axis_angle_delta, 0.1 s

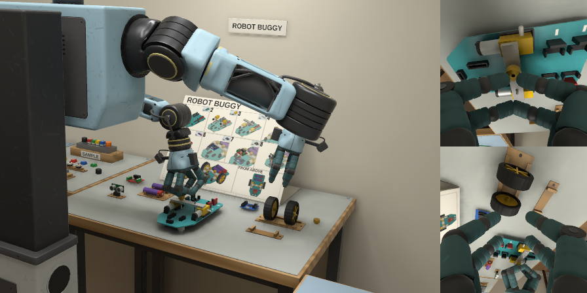R 450 -335 131, -8 23 -97, -94 -34 0, 30, tips 19 -23 130, 19 23 131, -19 23 131, -19 -23 131. L 345 -122 59, -4 -22 -97, 99 -17 0, 6, tips 19 10 109, 19 -12 109, -19 -5 106, -19 4 106. Base. Camera -739 -737 534, 87 42 -25, 45 -89 4

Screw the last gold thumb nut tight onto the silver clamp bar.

right position: 0.1 0.0 0.0; gripper: 3.0; thumb: 0.0 0.0 0.0; index: 0.0 0.1 0.0; ring: 0.0 0.0 0.0
left position: -1.0 0.6 -0.3; rotation: -0.01 0.01 -1.00 37.0; gripper: 0.0; thumb: 0.0 -1.9 -1.9; index: 0.0 2.6 -3.0; middle: 0.0 2.0 -2.3; ring: 0.0 -2.0 -2.4
base: 0.0 0.0 0.0
